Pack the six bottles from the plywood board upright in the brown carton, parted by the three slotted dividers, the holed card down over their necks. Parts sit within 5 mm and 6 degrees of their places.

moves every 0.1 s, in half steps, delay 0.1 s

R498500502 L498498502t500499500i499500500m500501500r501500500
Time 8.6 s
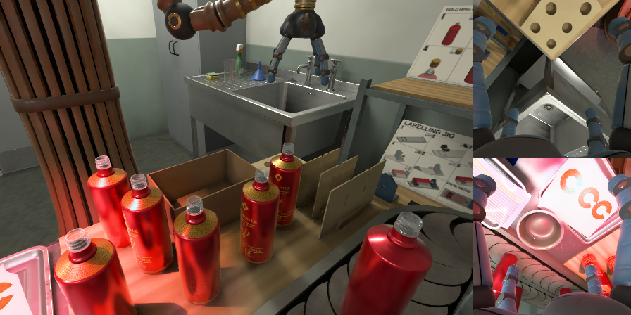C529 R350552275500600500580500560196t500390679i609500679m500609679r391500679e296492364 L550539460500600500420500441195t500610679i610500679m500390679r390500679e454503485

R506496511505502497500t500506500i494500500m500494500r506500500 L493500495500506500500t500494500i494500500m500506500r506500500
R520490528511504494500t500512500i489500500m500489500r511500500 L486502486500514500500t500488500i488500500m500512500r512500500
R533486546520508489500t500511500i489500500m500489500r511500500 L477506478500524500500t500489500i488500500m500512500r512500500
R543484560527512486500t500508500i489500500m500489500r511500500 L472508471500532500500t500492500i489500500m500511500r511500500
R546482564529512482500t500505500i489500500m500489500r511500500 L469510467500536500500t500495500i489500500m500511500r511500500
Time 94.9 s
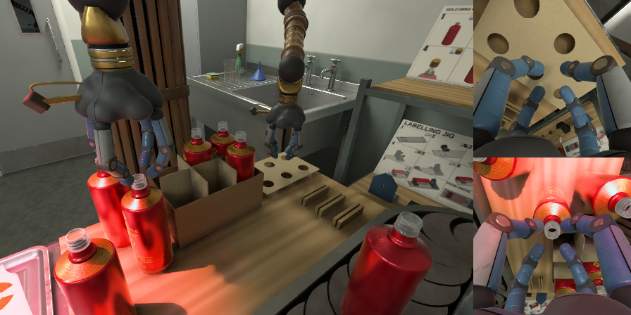C529 R454564351500600500515500599042t500469678i531500679m500531678r469499678e364439345 L543604447500600500441500580042t500530679i530500679m500469679r469500679e553484539

R498538502t500507500i492500500m500493500r507501500
R496532501t500511500i489500500m500489500r511500500e513520506
R496518501t500511500i488500500m500489500r511500500e510508502
Rt500503499i495500498m500495498r505500498
Rt500511493i482500489m500483490r517500490
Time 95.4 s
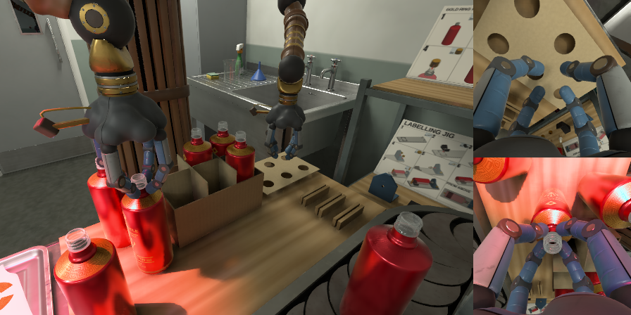C529 R454572351500600500515500599023t500479679i522500680m500522679r479500679e367444347 L543604447500600500441500581042t500530679i530500679m500469679r469500679e553484539

Rt500521486i469500478m500470479r529500480
Rt500519488i472500481m500473482r526500483
Rt500516490i475499484m500476485r523501485
Rr522501486
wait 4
R500494502
hold
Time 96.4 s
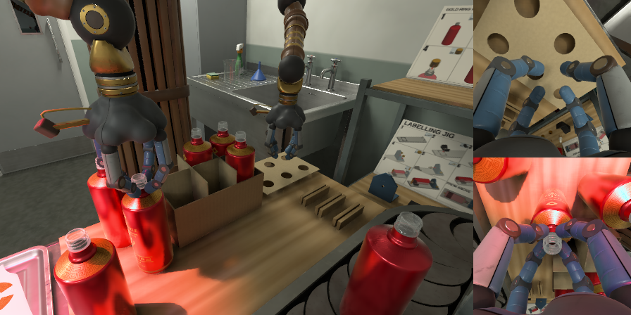C529 R454572351500600500515500599020t500480677i520501677m500520677r481499677e367444347 L543604447500600500441500580042t500530679i530500679m500469679r469500679e553485539

Ri475498485
hold
hold
R496472499
R496444499
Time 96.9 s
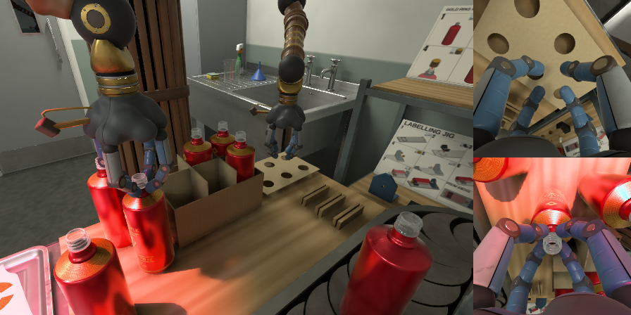C529 R454572351500600500515500599020t500480677i520500678m500520677r481499677e367444347 L543604447500600500441500580042t500530679i530500679m500469679r469500679e553485539

R498418502t500519488i471497481m501473483r526502483
R497398504t500517490i473497483m501475485r524502485e486440484
R498390500t500520488i470497480m501472481r527501482e486434484
R498392502t500522485i466498476m500468478r530501479e488434486
R507396507t500524485i465498475m500467477r532501478e498438488
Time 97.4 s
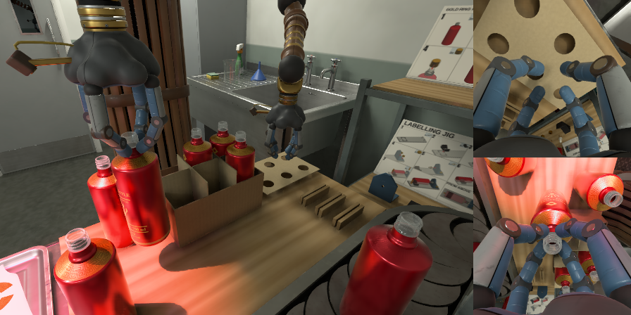C529 R454547351500600499515501599020t500480677i520500678m501520677r481500677e362431343 L543604447500600500441500580042t500530679i530500679m500469679r469500679e553484539

R520398513e514442488
R540414527t500523485e536460490
R560432540e558476491
R577456551e582490493
R584474554e591506499
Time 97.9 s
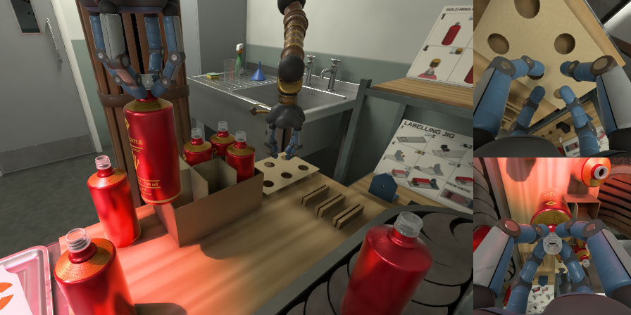C529 R467524359500600499515501599020t500481677i520500678m501520677r481500677e371417340 L543604447500600500441500581042t500530679i530500679m500469679r469500679e553485539

R586486557e595514503
R584492556e596512508
R582500556e597520514
R576504553500500498500e590518517
R556514542e566518515
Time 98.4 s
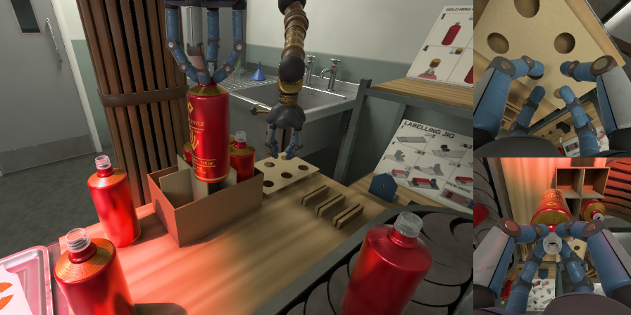C529 R489524372499600500515500599020t500481677i520500678m501520677r481500677e392420342 L543604447500600500441500580042t500530679i530500679m500469679r469500679e553484539

R532518526i464497474r531501478
R511512510
hold
hold
R496494499
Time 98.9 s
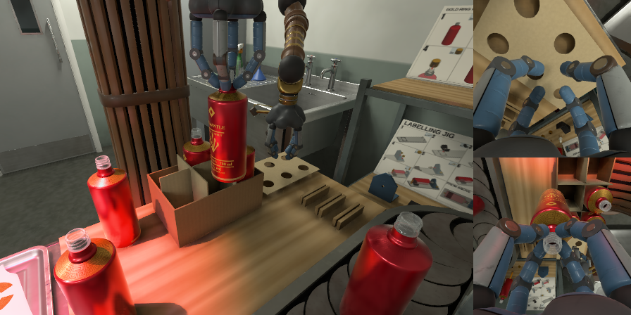C529 R496527377500600500515500599020t500481677i520500678m501520677r481500677e402424344 L543604447500600500441500581042t500530679i530500679m500469679r469500679e553485539

R498498502
R498516502
R493534503
R481534519500500502500
R468524537e499516504
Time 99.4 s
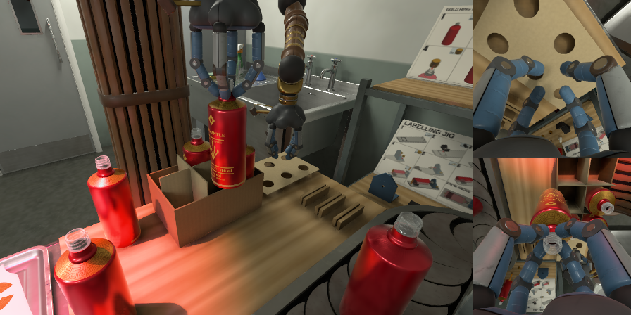C529 R496533377500600500515500599020t500481677i520500678m501520677r481500677e403427345 L543604447500600500441500580042t500530679i530500679m500469679r469500679e553485539

R462514548e494510501
R459508550e492510501 L496498501
R467508541e494512501
R479514527e500510502
R490518513
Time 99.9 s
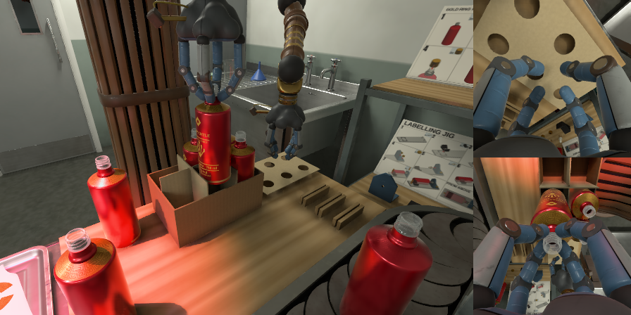C529 R487538389499600499515501599020t500481677i520500678m501520677r481500677e400430345 L543604447500600500441500580042t500530679i530500679m500469679r469500679e553485539

R495520503
R496524499
R496530499
R498542500
R500554500
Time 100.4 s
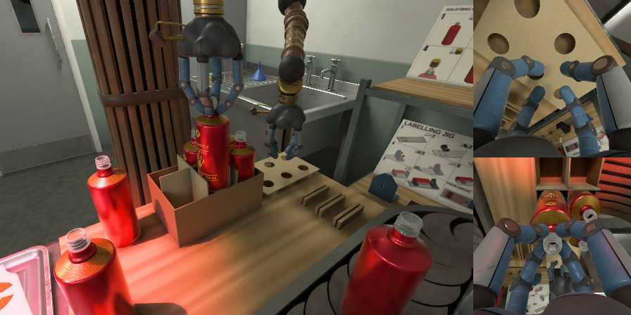C529 R487546389499600500515500599020t500481677i520500678m501520677r481500677e401435346 L543604447500600500441500581042t500530679i530500679m500469679r469500679e553485539

R498568498e512540516
R496576499t501524484i464496473m499467477r530501479e511542518
R498570502e511542520
R498558502e509536518
R496542499e506526513
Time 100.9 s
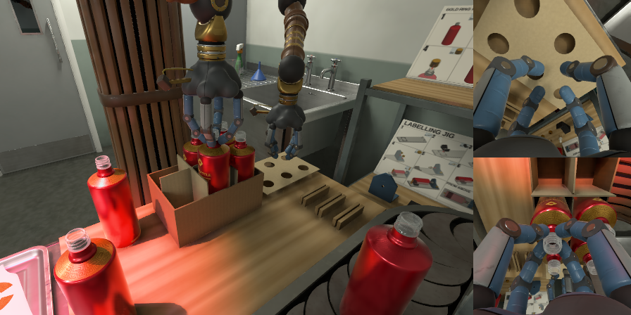C529 R487566389499600500515500599020t500481677i520500677m501520677r481500677e403446351 L543604447500600500441500580042t500530679i530500679m500469679r469500679e553484539

R496528501t501518489i472497482m499474484r524501485e505516509
R496510501t500506497i490499495m500491496r509500496
Rt500499500i501500500m500501500r499500500
Rt500499500
R498500500t500499499i501500499m500502499r498500499
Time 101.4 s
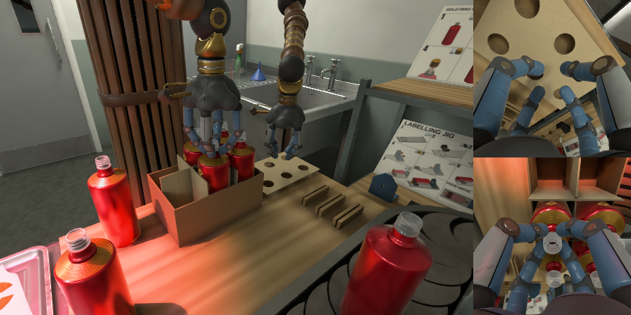C529 R487571389499600500515501599023t500479678i522500678m501521678r480499677e404450353 L543604447500600500441500581042t500530679i530500679m500469679r469500679e553484539

Rt500499499i501500499m500502499r498500499
Rt500494500i506500500m500506500r494500500
Rt500492501i508500500m500507501r493500501
Ri507500501m499506502r493501502
Rt500497501i503500501
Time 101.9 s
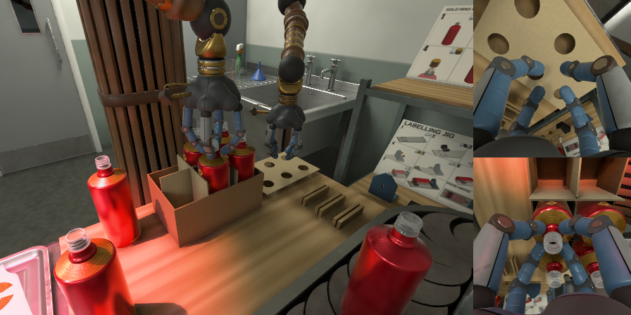C529 R487572389499600500515501599037t500471678i529500678m501528678r473499677e404450353 L543604447500600500441500580042t500530679i530500679m500469679r469500679e553484539

hold
hold
Rm500501500
hold
R498500502
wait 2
R496500499
hold
R496494501
R498474502
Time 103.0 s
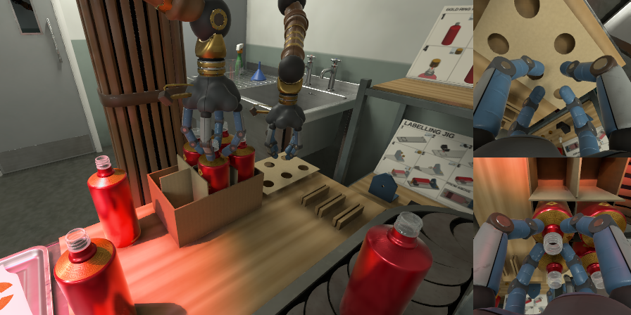C529 R487572389499600500515501599042t500469679i531500679m500531679r470500678e404450353 L543604447500600500441500580042t500530679i530500679m500469679r469500679e553484539

R496450499
R490424498
R477414494e478444472
R448434483
R421466473
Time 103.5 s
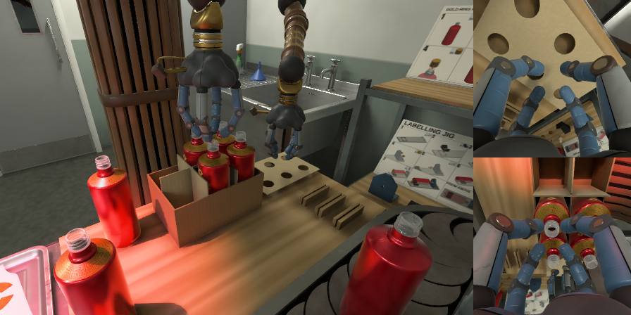C529 R485557388500600499515501599042t500469679i530500679m500531679r470500678e400441348 L543604447500600500441500581042t500530679i530500679m500469679r469500679e553485539

R404494468
R398508467
R400514467e413482490
R402514466500500500500e416480494
R402514468e411480498
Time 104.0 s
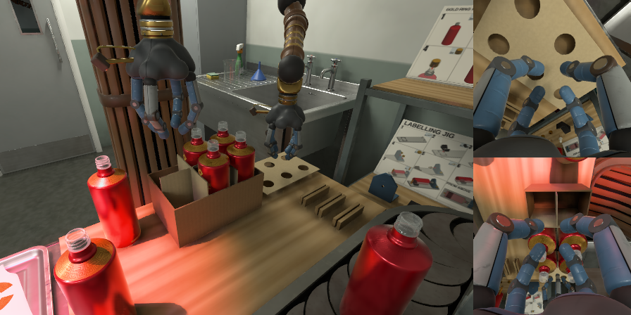C529 R461554380500600499515501599042t500469679i530500679m500531679r470500678e376435343 L543604447500600500441500581042t500530679i530500679m500469679r469500679e553485539

R400514467e413480502
R402514466e418478505
R408514469
R425510476
R446506481
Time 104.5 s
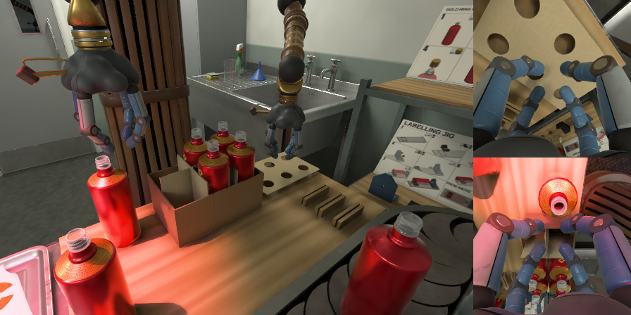C529 R435558371500600500515500599042t500469679i530500679m500531679r470500678e352430345 L543604447500600500441500580042t500530679i530500679m500469679r469500679e553485539

R471504491500500500500
hold
hold
hold
hold
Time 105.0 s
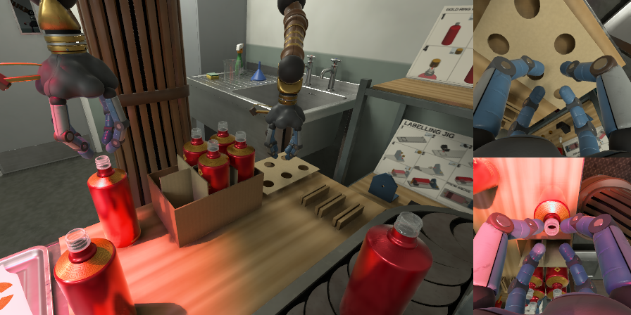C529 R428559368500600500515500599042t500469679i530500679m500531679r470500678e346428346 L543604447500600500441500580042t500530679i530500679m500469679r469500679e553485539

hold
R498516502
R500534502502500500500
R500540502
R500540502t500502500i498500500m500498500r502500500
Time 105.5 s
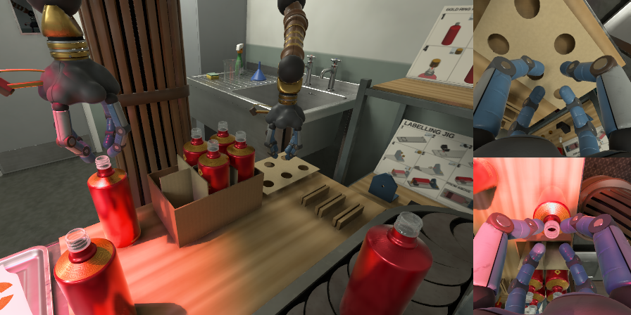C529 R428563368500600500515500599042t500469679i530500679m500531679r470500678e347431346 L543604447500600500441500581042t500530679i530500679m500469679r469500679e553485539

R500536502t500508500i492500500m500492500r507500500
R498530502t500511500i489500500m500489500r511500500e496536512
R498518502t500511500i489500500m500488500r511500500e490528511
R498506502t500506497i490500495m500490495r509500495
Rt500514491i478500486m500479486r521500487
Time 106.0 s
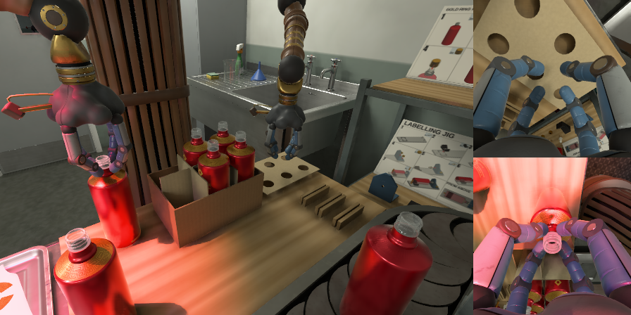C529 R428572369500600501515499599023t500479679i522500679m500522679r479500679e347439349 L543604447500600500441500581042t500530679i530500679m500469679r469500679e553485539

Rt500523484i467500475m500467475r532500476
Rt500524483i466500475m500466475r534500475
Rt500523484m501467476r533499476
hold
Rt500522485
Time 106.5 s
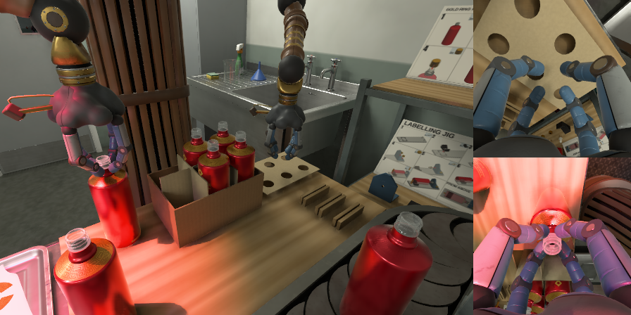C529 R428572369500600501515499599020t500481677i519500677m499520677r480501677e347439349 L543604447500600500441500580042t500530679i530500679m500469679r469500679e553485539

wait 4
R498494502
hold
R500494502
hold
Ri467501476r533498476
